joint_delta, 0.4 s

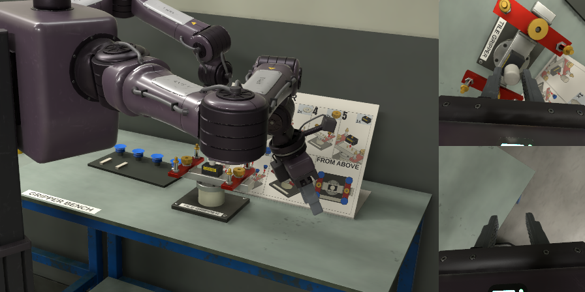R joints 100 95 -99 133 -80 -23 -26, 393 -404 183, 37 -20 -91, -49 -87 0, 43. L joints 105 9 -111 91 -71 14 132, 463 -7 148, 0 0 -100, 64 77 0, 32. Torso joints 764. Base. Camera -486 -1145 714, 61 71 -35, 77 -64 3

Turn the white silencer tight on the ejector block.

L500501500501501500496493 B500500500
